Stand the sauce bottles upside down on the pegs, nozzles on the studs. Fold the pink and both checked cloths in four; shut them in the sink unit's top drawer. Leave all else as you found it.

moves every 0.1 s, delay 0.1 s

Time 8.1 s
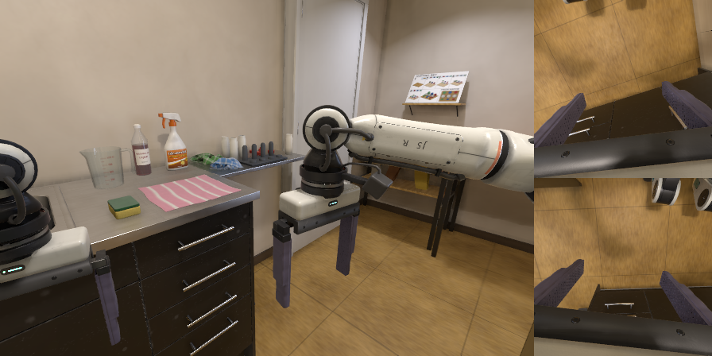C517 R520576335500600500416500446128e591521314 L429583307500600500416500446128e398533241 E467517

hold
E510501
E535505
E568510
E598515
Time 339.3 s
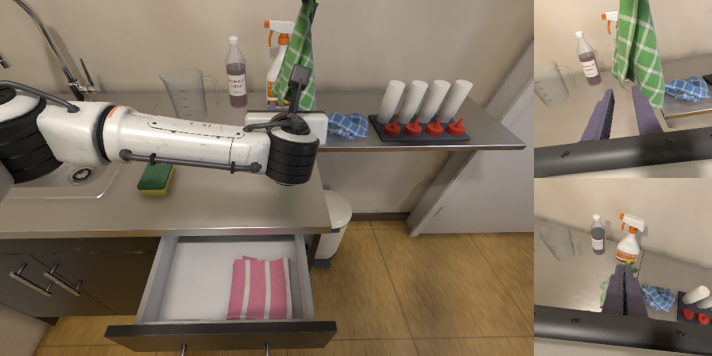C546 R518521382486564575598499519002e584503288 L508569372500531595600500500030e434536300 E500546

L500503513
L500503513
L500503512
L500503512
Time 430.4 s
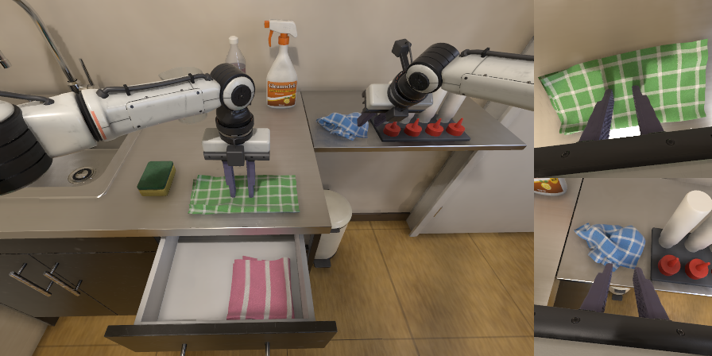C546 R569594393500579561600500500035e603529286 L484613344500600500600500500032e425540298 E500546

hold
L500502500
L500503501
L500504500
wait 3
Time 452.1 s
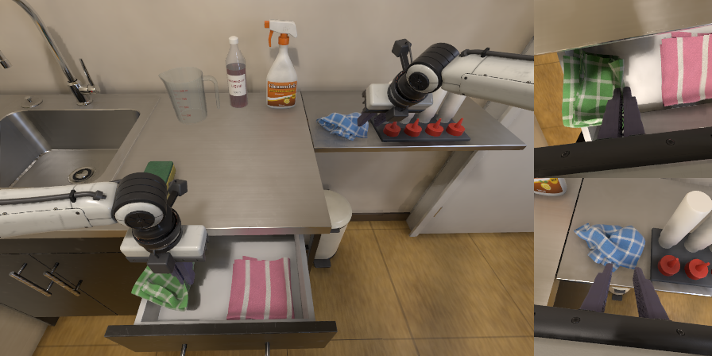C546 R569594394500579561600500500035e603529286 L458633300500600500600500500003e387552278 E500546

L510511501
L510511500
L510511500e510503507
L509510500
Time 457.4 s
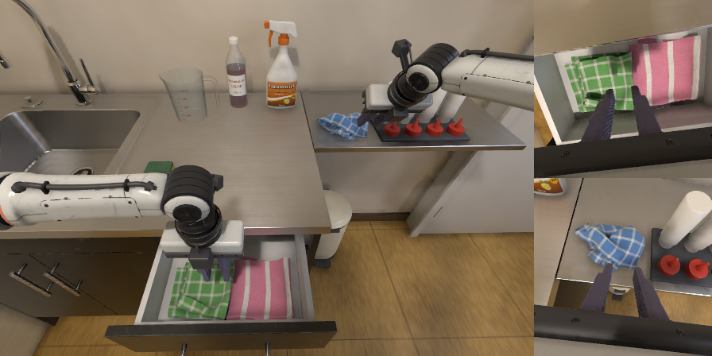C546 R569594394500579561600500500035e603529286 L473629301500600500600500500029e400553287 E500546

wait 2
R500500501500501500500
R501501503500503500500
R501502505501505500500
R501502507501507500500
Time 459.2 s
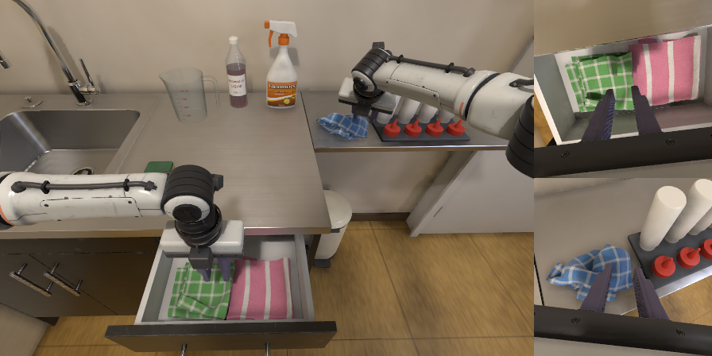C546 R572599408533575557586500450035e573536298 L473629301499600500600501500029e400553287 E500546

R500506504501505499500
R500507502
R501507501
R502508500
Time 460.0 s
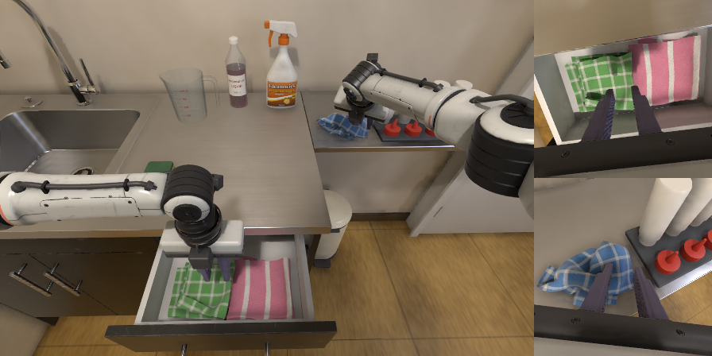C546 R573605408536574556584500446035e568541299 L473629301500600500600500500029e400553287 E500546

R503506498
R503506498
R503507498
R503506498
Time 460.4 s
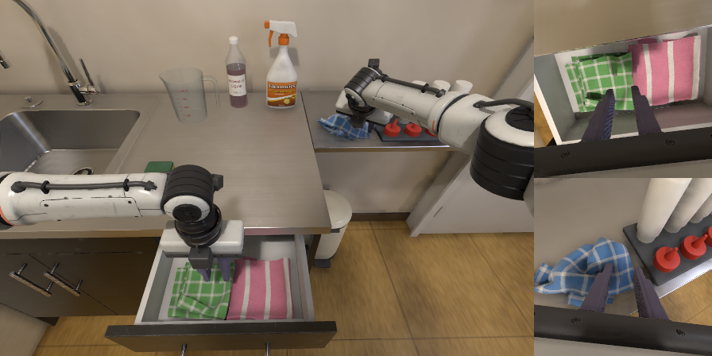C546 R574608407536574556584500446035e570542299 L473629301500600500600500500029e400553287 E500546

R503505498
R502505499
R501504499
hold
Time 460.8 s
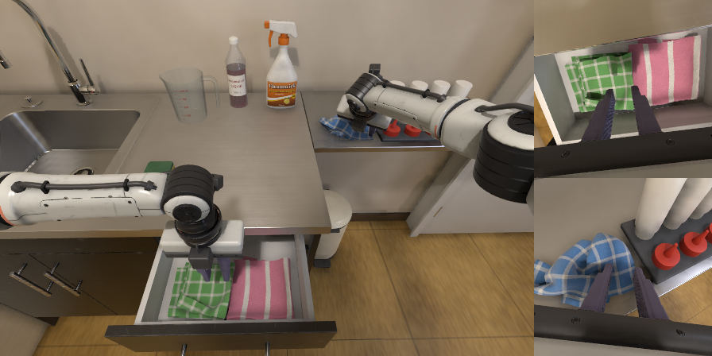C546 R575610407536574556584500446035e571543298 L473629301500600500600500500029e400553287 E500546

R501500500
R501500500
hold
hold
hold
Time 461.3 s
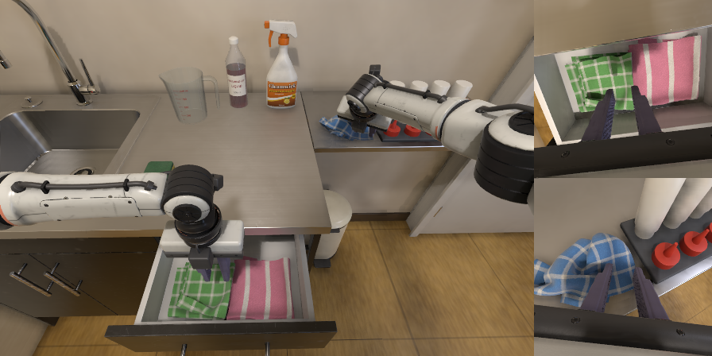C546 R575610407536574556584500446035e571543298 L473629301500600500600500500029e400553287 E500546

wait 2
R500502500
R500504500
R500505500
R500505500500500500497
R499506500500500501496
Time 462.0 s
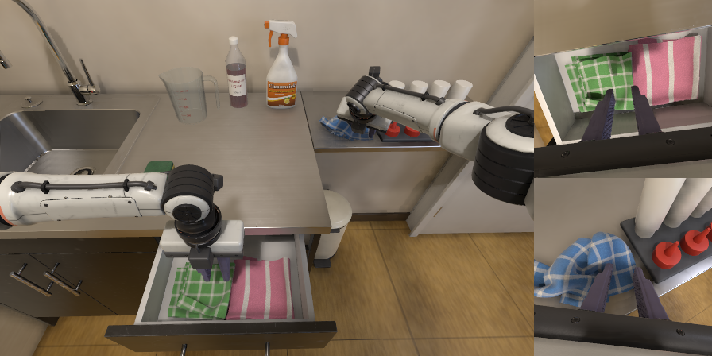C546 R576611407536574557584500446035e571544298 L473629301500600500600500500029e400553287 E500546

R500507500499500501509
R500507499499500500500
hold
hold
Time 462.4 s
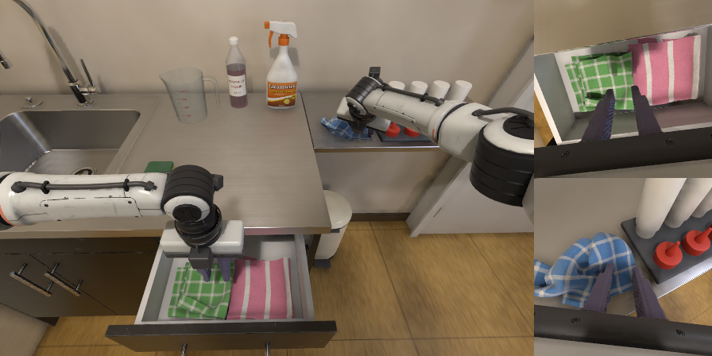C546 R575611407536574557584501446032e571544299 L473629301500600500600500500029e400553287 E500546

R500508498498500500496
hold
R500507499
hold
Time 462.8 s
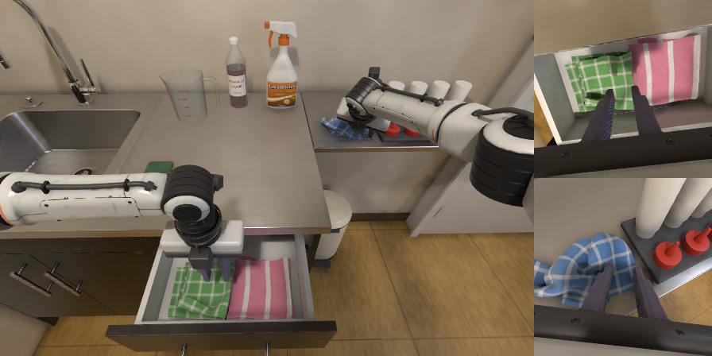C546 R576611407536574557584501446034e571544299 L473629301500600500600500500029e400553287 E500546

hold
hold
R501507498499500500496
hold
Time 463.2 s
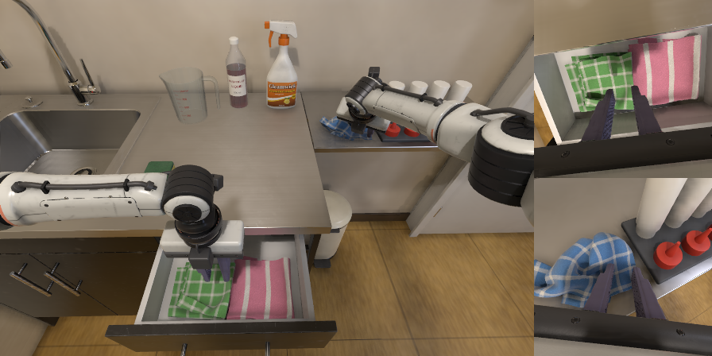C546 R575611407536574557584501446026e571544299 L473629301500600500600500500029e400553287 E500546

hold
hold
hold
hold
hold
hold
hold
hold
hold
hold
hold
R501508498
hold
hold
R501507498
hold
hold
hold
hold
hold
hold
hold
hold
hold
hold
hold
hold
hold
hold
R501508498
hold
R501507498
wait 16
R501508498498501500496
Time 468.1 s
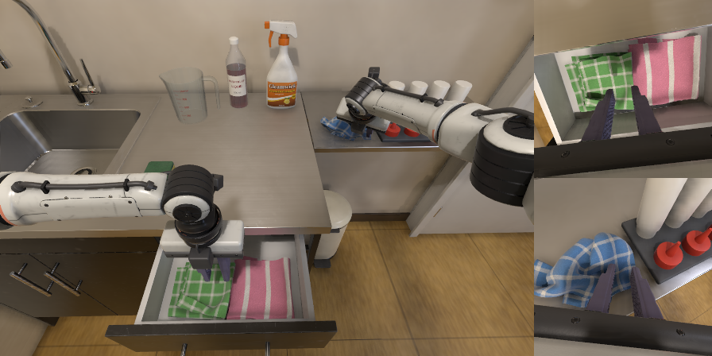C546 R575611407536573558584501446026e571544299 L473629301500600500600500500029e400553287 E500546

hold
R501507498499500500496
hold
hold
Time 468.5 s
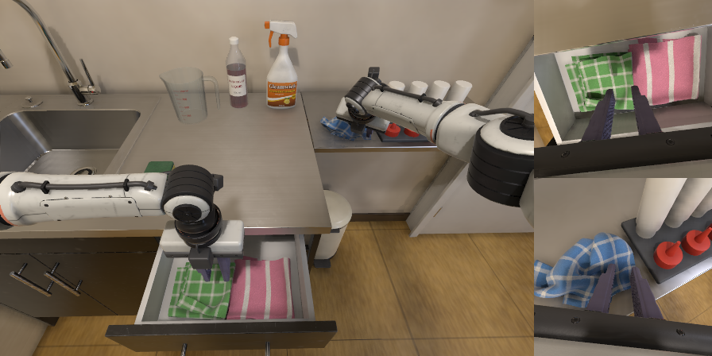C546 R575611407536573558584501446022e571544299 L473629301500600500600500500029e400553287 E500546

R502507498498500500497
hold
hold
R502507498498501500497
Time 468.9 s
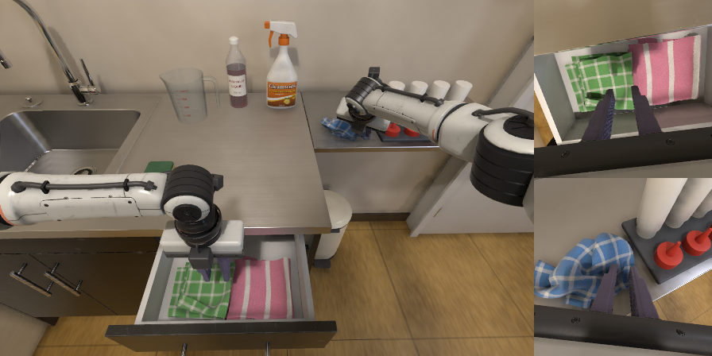C546 R575611407536574558584501446019e571544299 L473629301500600500600500500029e400553287 E500546

hold
R501507498499500500497
R501507498499500500500
R501507498498500500497
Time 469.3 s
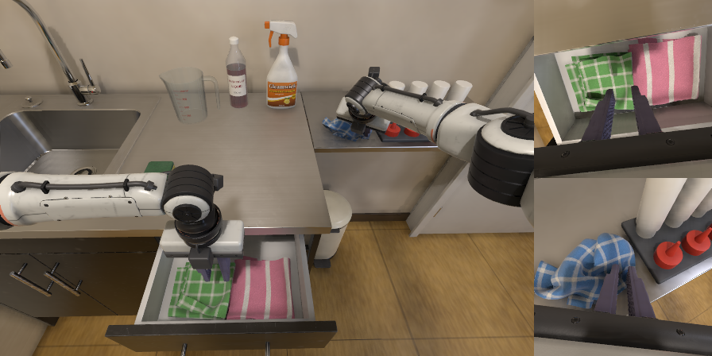C546 R575611407536573558584501446014e571544299 L473629301500600500600500500029e400553287 E500546

hold
R502508498499501500496
hold
R502507498498500500497
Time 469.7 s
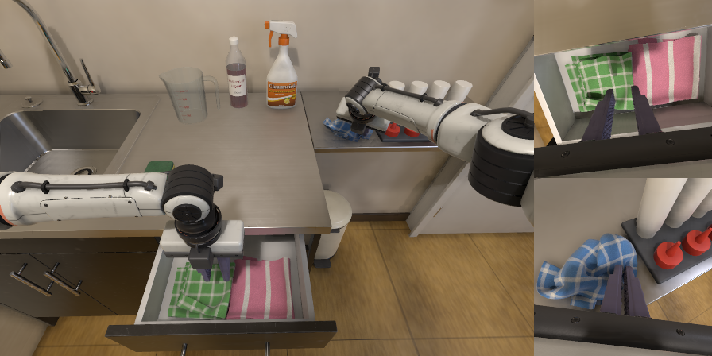C546 R575611407536573557584501446005e571544299 L473629301500600500600500500029e400553287 E500546

hold
hold
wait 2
R501507498499500500504
hold
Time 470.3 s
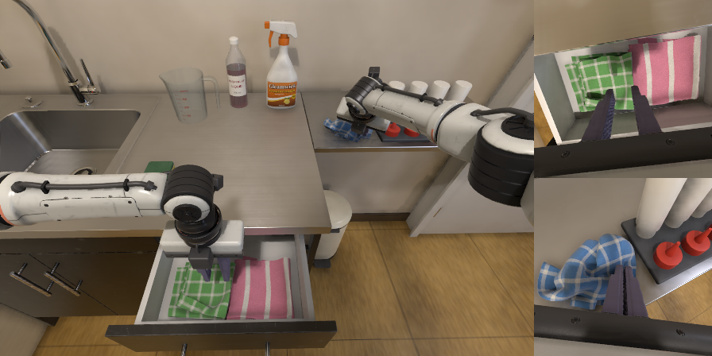C546 R575611407536574557584501446002e571544299 L473629301500600500600500500029e400553287 E500546

hold
hold
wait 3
L500498500
R501505498 L500495501
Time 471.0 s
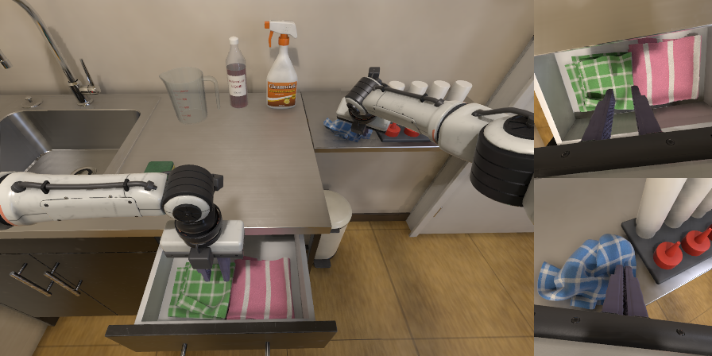C546 R575611407536573557584501446002e571544299 L473629301500600500600500500029e400553287 E500546

R500503497 L500491501
R499500497 L500488501
R499496497 L499483501
R498491497 L499479501
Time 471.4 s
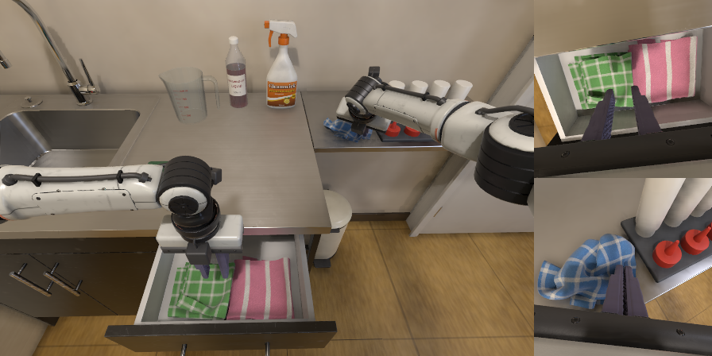C546 R575610406536574556584500446002e572543298 L473622301500600500600500500029e399550287 E500546

R498488497 L499475500
R498486497 L498474500
R497486496500501501500 L498474502499499499500
R495484495501502502500 L498475503
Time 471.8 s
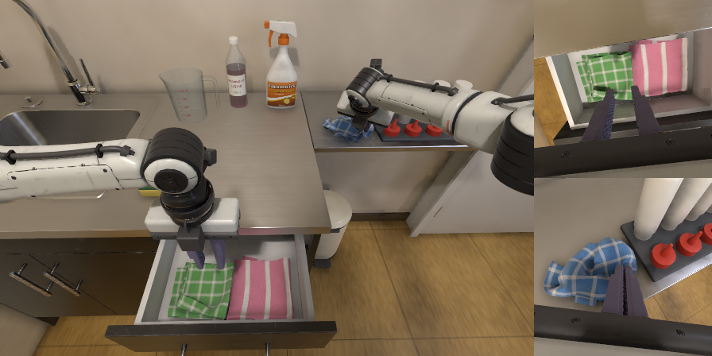C546 R573604404536574557584501445002e576539298 L472610302501600500600499501029e398545287 E500546

R494482494501502503500 L498478504499497499500
R494481493501502505500 L498481506498494498500e497489499
R493480492501503506500 L498484508497492496500
R491478491502504506500 L497487509496491495500
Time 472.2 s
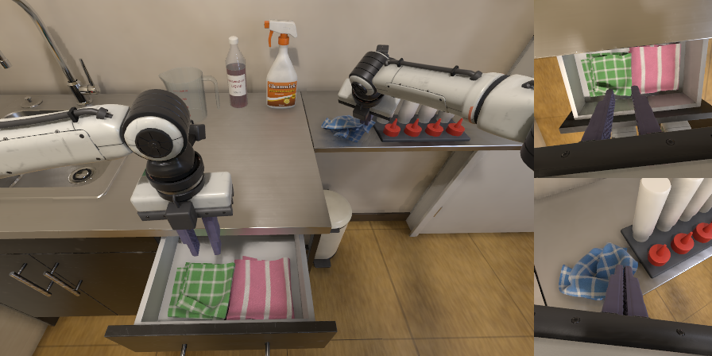C546 R571596402533575557582508443002e581533297 L471603304504600497600496509029e396541286 E500546

R491477490502505506500 L497489511495489495500
R491476491502504507500 L497491512495488495500
R491477491502504507500e509483495 L497491512495487495500
R491476490502504507500e508484496 L498491512495487495500
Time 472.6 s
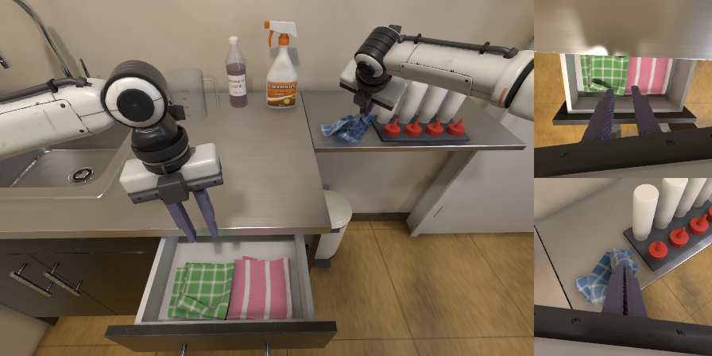C546 R567586397529576558576518438002e586527294 L470598309513599491596490527029e393540284 E500546

R490476490502504507500 L498491512496487494500
R491476490502505507500 L497491513496487494500
R489476490503505508500 L497491513495488495500
R488476491503505508500 L497490513495488495503
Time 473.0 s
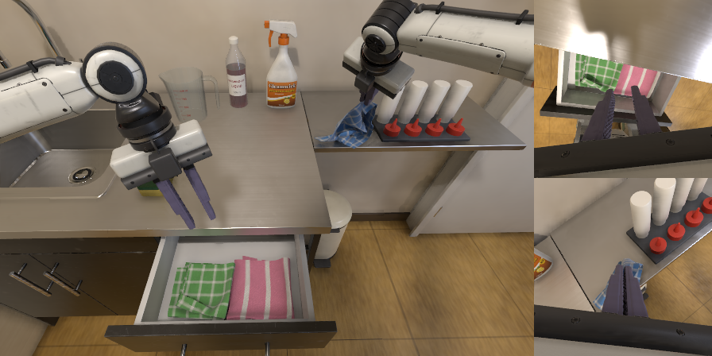C546 R562575393524577559569529434002e590522292 L469594315524596487587484546029e391541283 E500546

R488476490502505508500 L497491513495487494500
R487475490503505509500 L497491513495487494500
R486475490503506509500 L498491512496488494500
R486474490503506509500 L499491513496488495500
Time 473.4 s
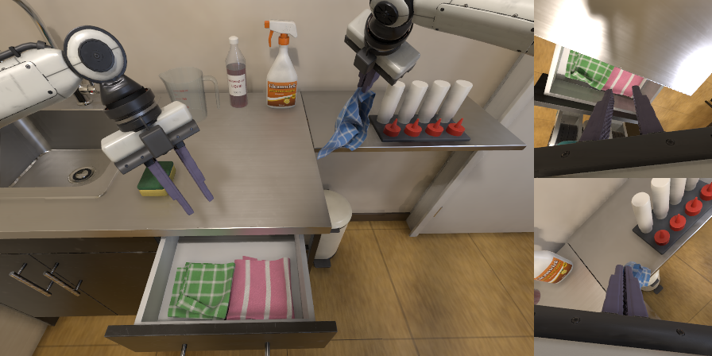C546 R557564388519577561559541430002e592518290 L468590320535593486575481563032e389541281 E500546

R485475489503506509500e502487495 L498492513495487495500
R486475490503506509500 L498493513495487495500
R486475489503505509500 L499494513496488494500e497497498
R485474489503505510500 L501495513496488494500e497500497
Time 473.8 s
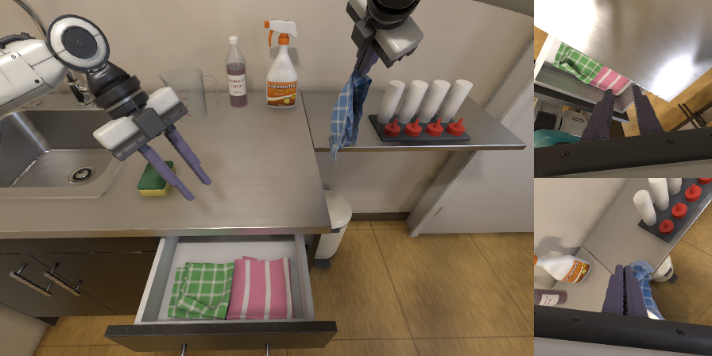C546 R549551383513576564545553428002e593513288 L467586327546588487558481579032e388540280 E500546

R485474490503506510500 L501496512496488495500e498502498
R486476490503506509500 L502498512495488495500
R485479490503505508500 L502498513495488495500
R485480490503505508500 L502497513496488495500
